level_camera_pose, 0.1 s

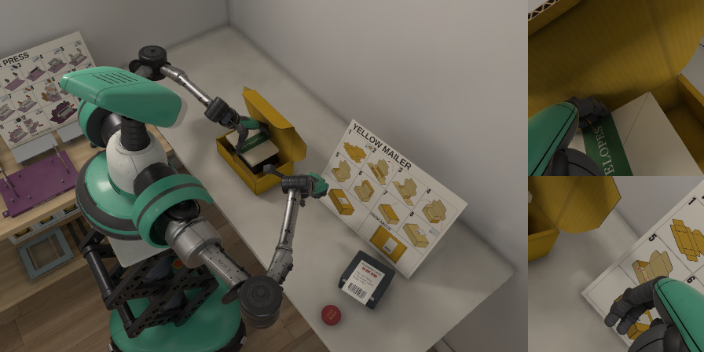R 124 1128 788, -1 100 0, 57 0 82, 32, tips 14 23 124, 24 70 126, 6 70 125, -10 40 66, -21 38 59. L -50 1157 1029, 6 99 -14, -79 -4 -61, 96, tips 10 8 123, 21 -119 116, 4 -120 118, -12 -120 113, -28 -114 95. Base. Camera 2061, -1 79 61, 100 1 0
R531782447499600500557500582032t500500500i500500500m500500500r500500500l500500500 L487789507506599486421496439096t500500500i500500500m500500500r500500500l500500500 B500500500

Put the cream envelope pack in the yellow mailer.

R531782447499600500557501582032 L489796508505599486419496441096t500494501i500502501m500501500r500502501l500499499
